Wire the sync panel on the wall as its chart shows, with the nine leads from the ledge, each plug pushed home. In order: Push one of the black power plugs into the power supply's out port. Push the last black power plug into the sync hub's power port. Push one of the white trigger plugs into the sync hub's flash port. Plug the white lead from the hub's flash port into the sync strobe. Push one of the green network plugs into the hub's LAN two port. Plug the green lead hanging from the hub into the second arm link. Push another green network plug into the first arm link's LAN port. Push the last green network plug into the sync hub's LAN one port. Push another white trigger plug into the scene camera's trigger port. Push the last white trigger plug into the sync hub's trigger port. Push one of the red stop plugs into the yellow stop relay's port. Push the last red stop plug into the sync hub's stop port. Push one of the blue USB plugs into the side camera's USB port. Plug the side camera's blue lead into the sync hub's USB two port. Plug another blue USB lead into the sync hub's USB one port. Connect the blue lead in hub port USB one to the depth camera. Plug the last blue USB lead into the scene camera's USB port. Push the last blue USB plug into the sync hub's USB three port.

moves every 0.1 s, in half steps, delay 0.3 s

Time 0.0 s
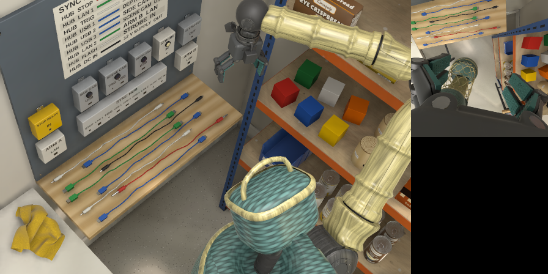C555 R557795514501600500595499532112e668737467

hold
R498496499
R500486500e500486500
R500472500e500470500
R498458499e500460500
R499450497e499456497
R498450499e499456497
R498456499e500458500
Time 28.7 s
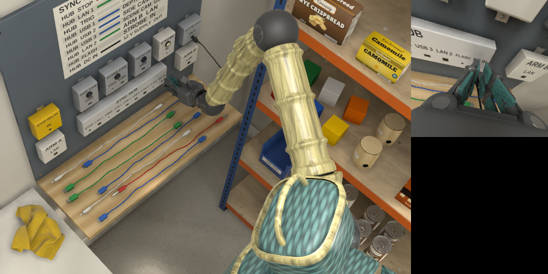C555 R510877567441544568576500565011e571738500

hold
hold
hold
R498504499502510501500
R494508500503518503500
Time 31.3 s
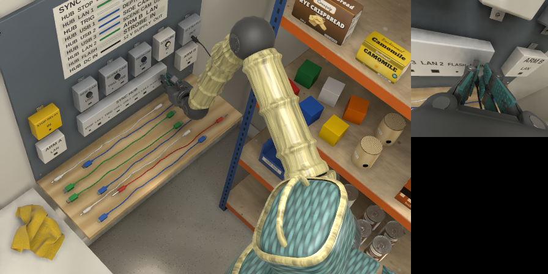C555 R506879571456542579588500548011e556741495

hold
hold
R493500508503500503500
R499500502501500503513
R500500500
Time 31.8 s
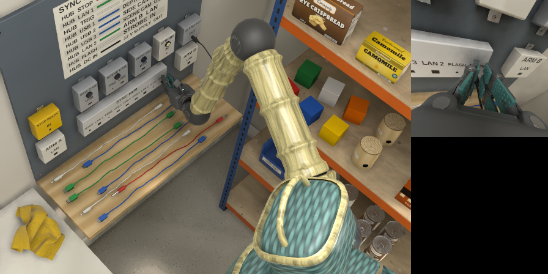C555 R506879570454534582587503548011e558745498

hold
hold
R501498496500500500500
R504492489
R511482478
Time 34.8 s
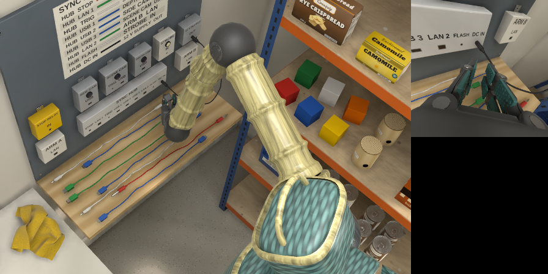C555 R509887553488550586599502512021e542744489

R480550541503526499500
R488532530503518499500
R493516517500510500500
R498506506500504500500
R499500502
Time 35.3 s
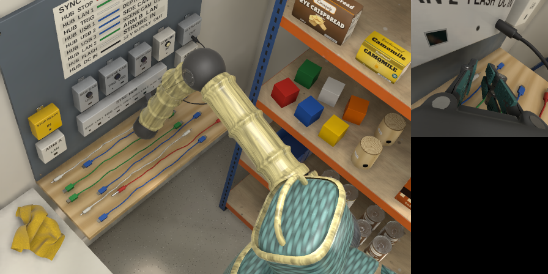C555 R498905567516550585598500481021e528767488

R500500500
hold
R502500501
hold
hold
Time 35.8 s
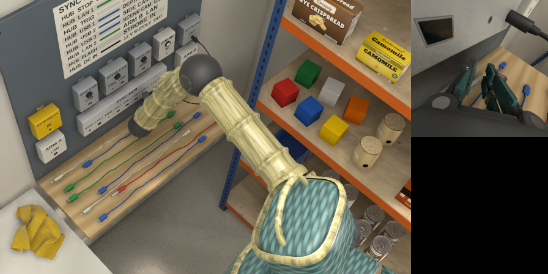C555 R497908569520550584597500476021e528771488

hold
R499502502503508499500
R499504502503516499500
R499508504503524497500
R500510506505532498500
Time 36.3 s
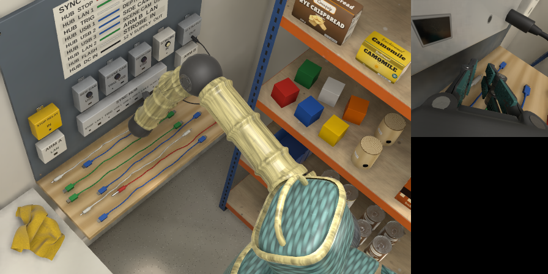C555 R497908569521550584597500476021e528771489

R500514506505532498500
R500514506505526498500
R497518507503518497500
R496520509499512497500
R496518505
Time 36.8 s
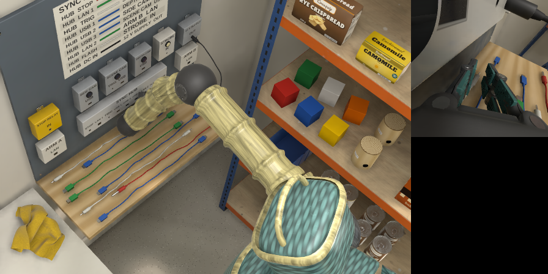C555 R498911570540546579589501454021e525781488

R499512502
R504506500
R504502500501502498479
hold
hold
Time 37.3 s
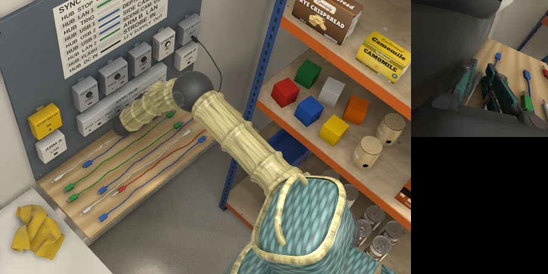C555 R497915571546545577586501448021e524789488

hold
hold
hold
R502494501500498500500
R503486499500496500500
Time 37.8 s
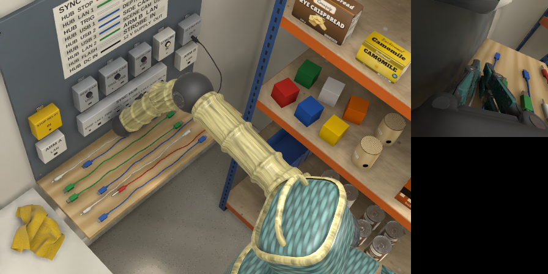C555 R497915571547544576585500448011e524790488

R503478497500490500500
R502476494500480500500
R503480493500472500500
R502482488498464506500
R507488488497462501500
R509492488500460500500
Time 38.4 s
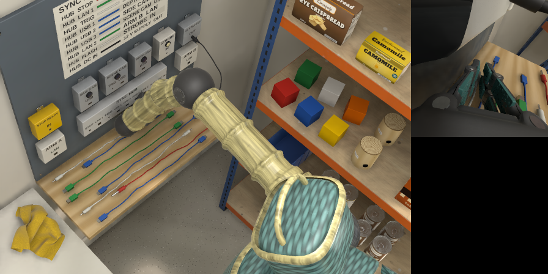C555 R498912571542543580589499454011e524784488

R508492486500462500500
R508488484500462500500
R509486482500462500500
R511486483500462500500
R511486483500462500500
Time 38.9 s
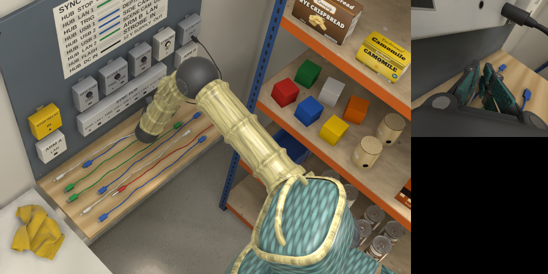C555 R499909568511545589599500488011e525771487

R511484483500462500500e546474526
R510478480500460500500e551472529
R512476481500460500500
R510470480500460500500
R508464480502462501500
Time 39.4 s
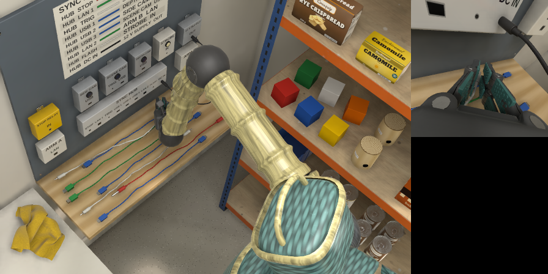C555 R502905563479545587597500523011e533763490

R509450482501462503500
R508438486499462502500
R503430493500462500500
R498428499500464500500
R492436510500466500500
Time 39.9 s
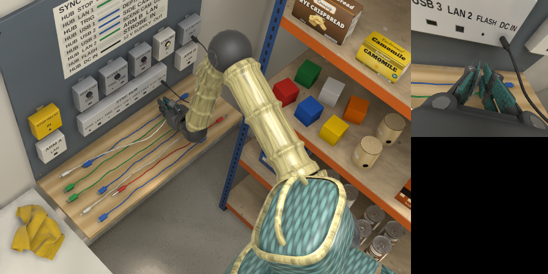C555 R505896558450545574583500556011e547752496

R488450519500468500500
R491470518500476500500
R495486513502486501500
R496492509502494501500
hold
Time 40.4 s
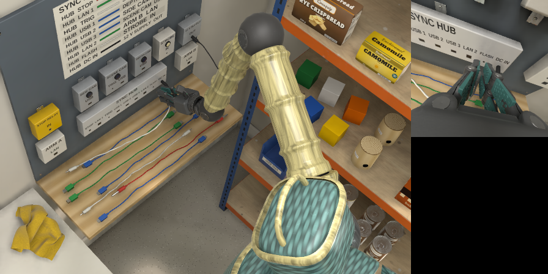C555 R504880557431545556563500577011e564738498

R497496501
hold
hold
hold
hold
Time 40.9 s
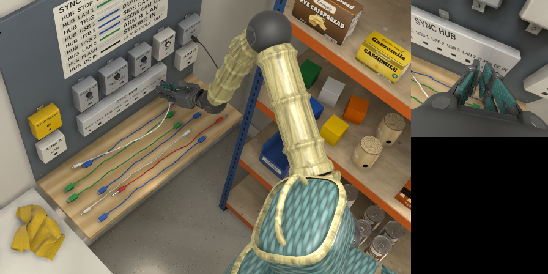C555 R503878560426545550556500583011e568738499

hold
R495502502500510500500
R492508505500520500500
R490508505501516498500
R492502505501508498500
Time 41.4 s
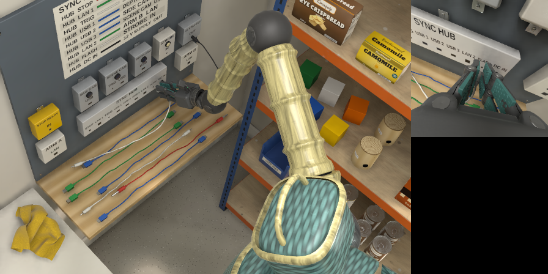C555 R503878560426545550556500583011e568738499

R493498508500502500500
R492498510
R493500506
hold
R496498500
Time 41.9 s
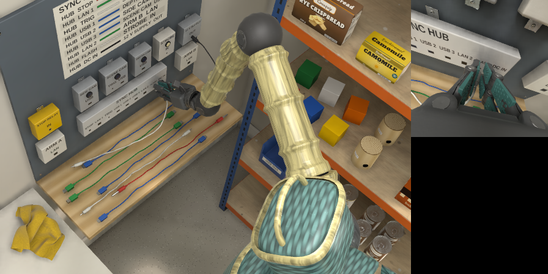C555 R501879562431545557564500577011e562739497

hold
hold
R491498507
R484498513
R481498516501500503500
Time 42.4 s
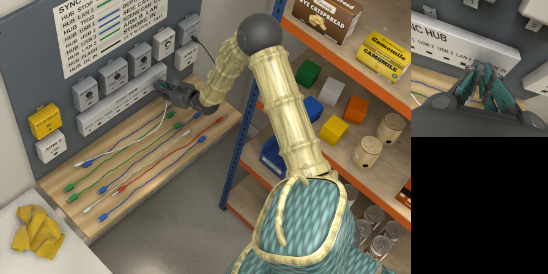C555 R500879563432546557564500577011e562739497

R478498517503500503500
R481500516511500511500
R485500511516500515500
R488498508512500513500
hold
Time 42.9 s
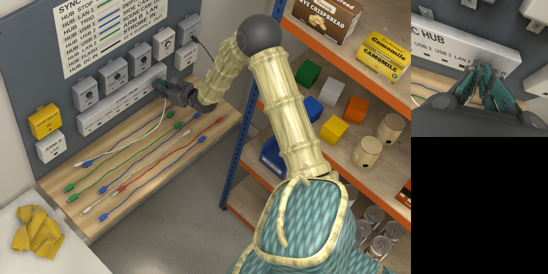C555 R499879564432546557564500577011e561740497

hold
R492498505502498501500
R496498500502498501513
R498498499501500503500
hold
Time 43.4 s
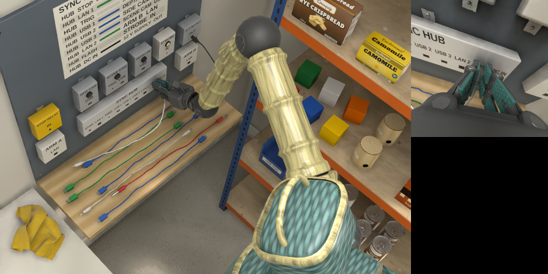C555 R499879564429539559564500576011e561743499

R502500501
R503498499
R507490492
R515482484
R520478482
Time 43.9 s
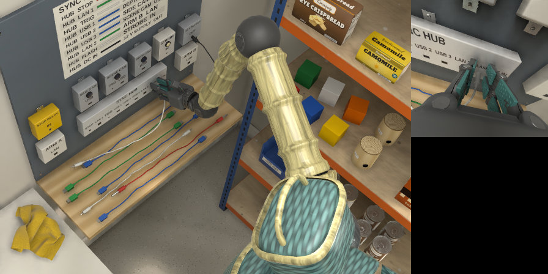C555 R499879564429538559564500577024e561743499

R517480483
R509488488
hold
R500500500
R500498500
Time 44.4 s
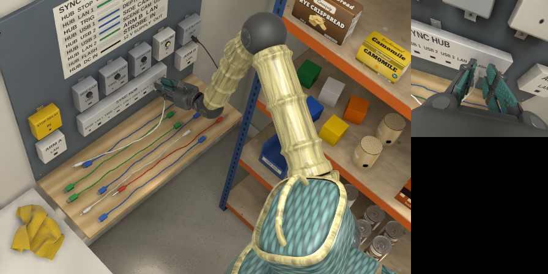C555 R503875561429538559564500577024e564738498

R501498498
R499496487499500497500
R494498472496500494497
R481502450494496493500
R465512430494488493500
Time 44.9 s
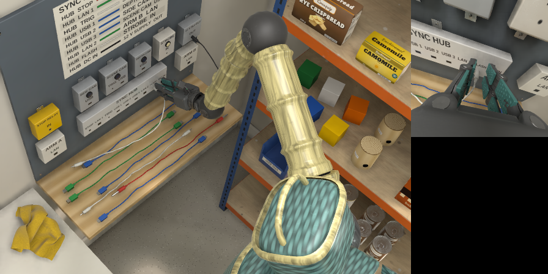C555 R503875560429538559564500577024e565738498

R447526426495478492500
R433540429497470492500
R424544436498468495500
R421544437497468497500
R419542438497468497500
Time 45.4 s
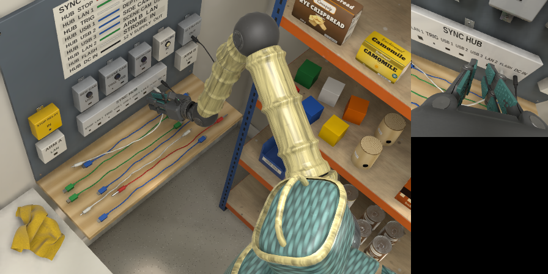C555 R494878545426545549555500584021e558736494

R417540438497470497500
R416540439499472497500
R416540441499474497500
R416540441500476496500
R414536441500476496500
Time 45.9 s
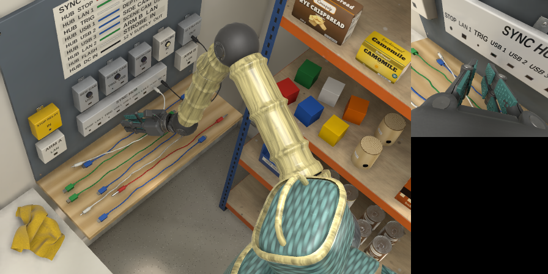C555 R473890528417549526530500595021e548745493

R414534441499478497500
R417534442499480497500
R425530449500484496500
R433526457500486496500
R454518469500490496500
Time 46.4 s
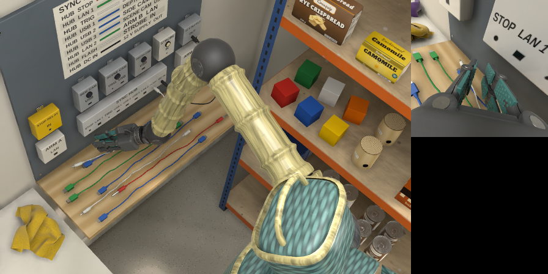C555 R450901512415552507508500600021e534756489

R474510484501494498500
R490502494
R497502497500498500500
hold
hold
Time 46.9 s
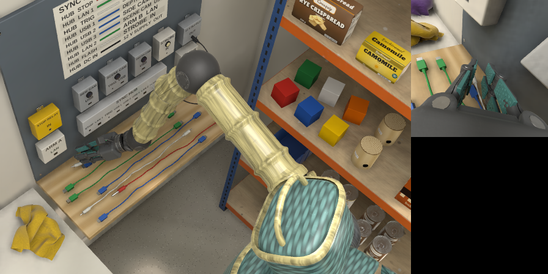C555 R437906504416554499499500600021e525763484

hold
R500502500499492502500
R499504502499482504500
R497508503498474506500
R497510503497466507500
R497512503499462508500
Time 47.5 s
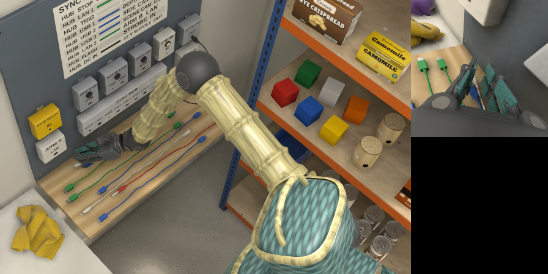C555 R436906503416554496496500600021e525764485

R497512503499462508500
R496514500497464507500
R496514500497468507500
R496518499498478506500
R498522499499490502500
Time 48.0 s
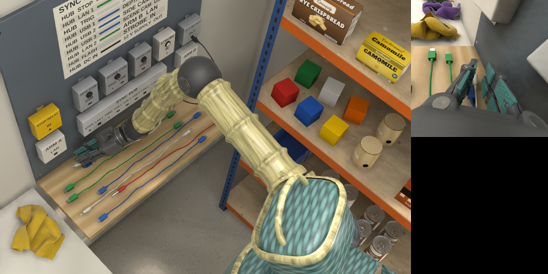C555 R435909504418548470466500594021e526774488

R498520499
R498512499
R501512498
R500512500500500500479
hold
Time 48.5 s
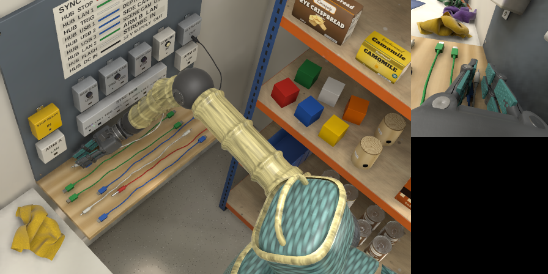C555 R435914504423545455450500587021e524785488

hold
hold
hold
hold
hold
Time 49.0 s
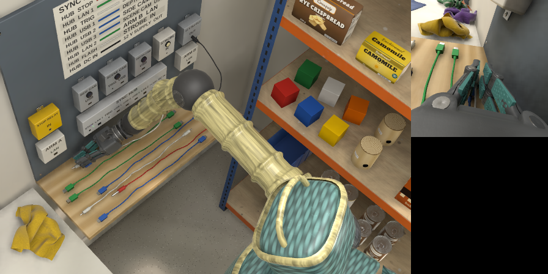C555 R434914504422544455450501587011e524786488

hold
R501504503
R503496503503504499500
R509482504503510499500
R520468504503518499500
R543460506500524500500
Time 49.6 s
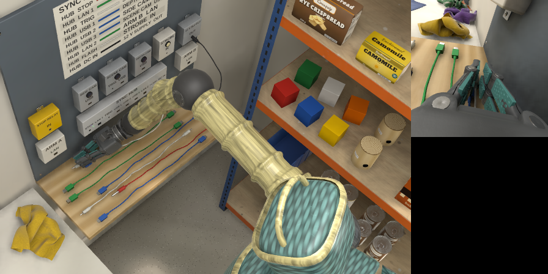C555 R434914504422544455450501587011e524786488

R563456509500526500500
R576452515500522500500
R582448521500516500500
R583444528498514499500
R581440534498516499500
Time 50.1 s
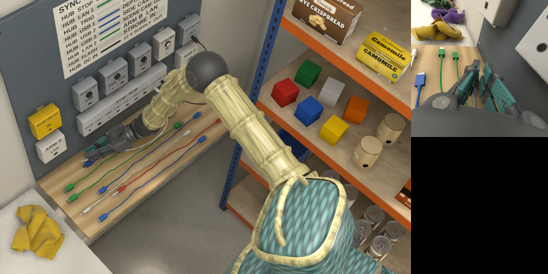C555 R443906506416545470466500594011e532771492

R578438541500518500500
R574438546500518500500e572436513
R569438548500520500500
R566438551500524500500
R562436554500528500500
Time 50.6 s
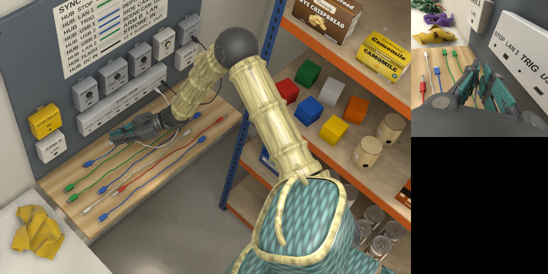C555 R467889515412545486484500599011e549752497

R561436558500528500500
R558436559500530500500
R557438563500532500500
R554440564500534500500
R552440565502534501500
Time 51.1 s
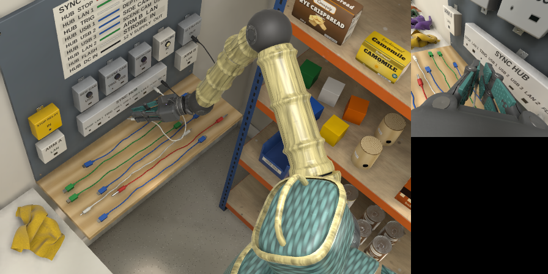C555 R485872530411545507508500600011e567736498

R551440567502536501500
R550442569500536500500
R548444570500536500500
R546448569501536498500
R542454564503534499500
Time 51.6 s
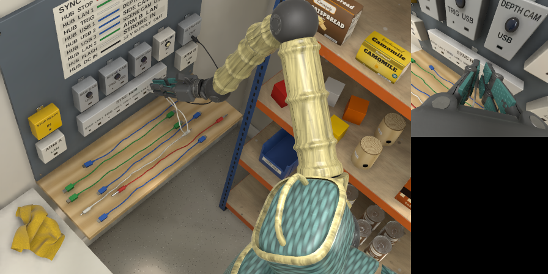C555 R500856548417544534539501592011e579722493

R535462554502530501500
R527468547500524500500
R519476540500518500500
R511486528502512501500
R504492517503508499500
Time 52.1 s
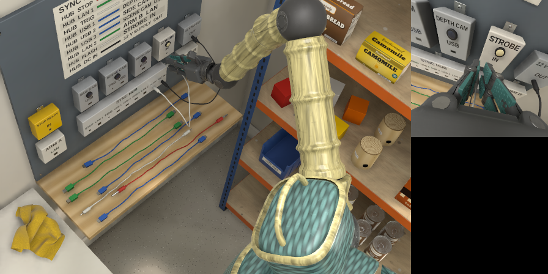C555 R511844565431545557564501577011e581712486

hold
R500496500
R501498498
hold
hold
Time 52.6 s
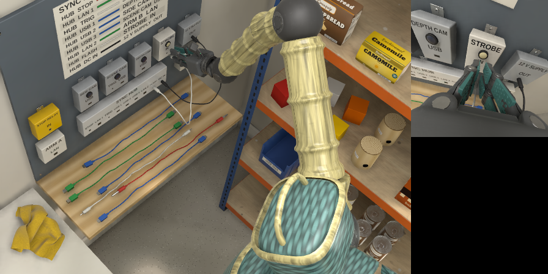C555 R514841570436545562570500572011e578710483

hold
hold
hold
hold
R499500497
hold
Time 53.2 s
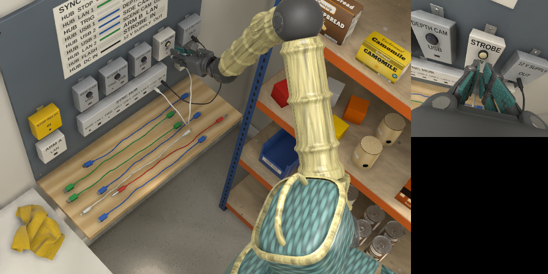C555 R514841570436544562570500572011e578710483

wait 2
R497504501501510503500
R492510503502520505500
R488508504
R489500506502506501500
R492498510
R492500510
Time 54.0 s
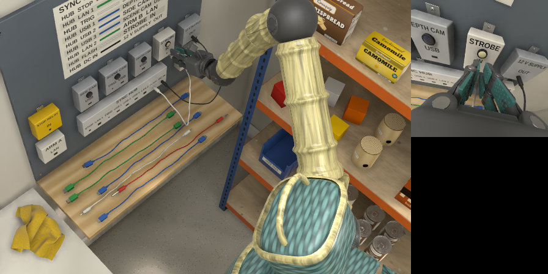C555 R513842571438543565573501568011e572711482

R492500505
hold
hold
hold
hold
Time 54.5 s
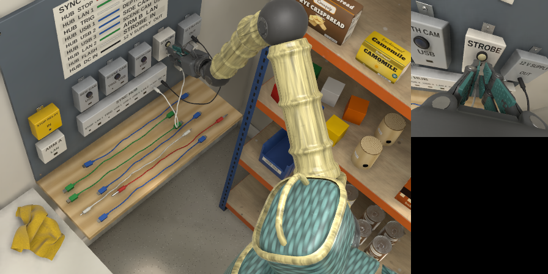C555 R511843573441542569576501565011e569713482

hold
R493498506503500503500
R487498510508500507500
R483498515510500508500
R483498515511500511500
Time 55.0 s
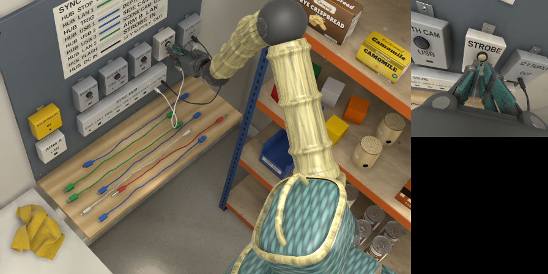C555 R511843573441543569576501565011e569713482

R486498514514500514500
R489500511514500514500
R488500508510500508500
R487498510
R487498510
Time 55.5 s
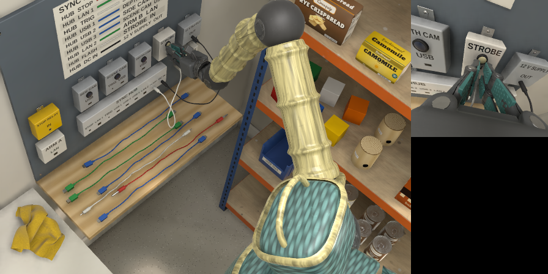C555 R509843574438533571576502565011e568717485

R489498511
R487498510504500506500
R489500511509500510500
R489500513514500514500
R486500514513500511500
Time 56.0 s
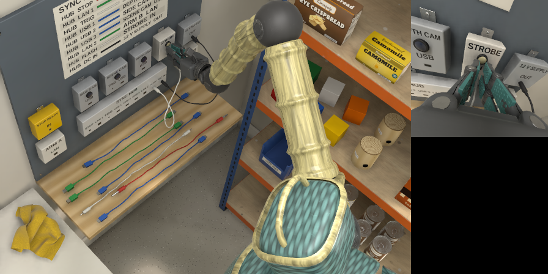C555 R509843574437530572576501565011e568718486

hold
R483500517505502504500
hold
hold
R492498510501500503500
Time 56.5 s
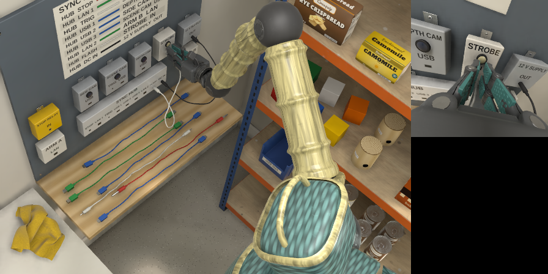C555 R510843574436523573575503566011e568721488

R497498501500500500513
R498498499
R501500496
hold
R503496497
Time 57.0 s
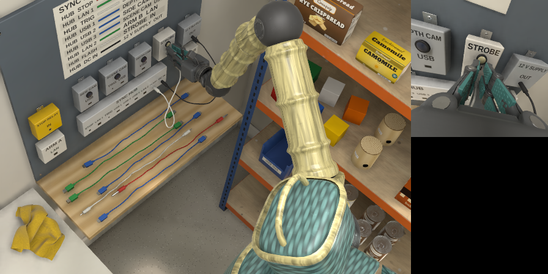C555 R509843574436524573576503566017e569720488

R505492493
R511484483
R526474467
R542470454
R555470442
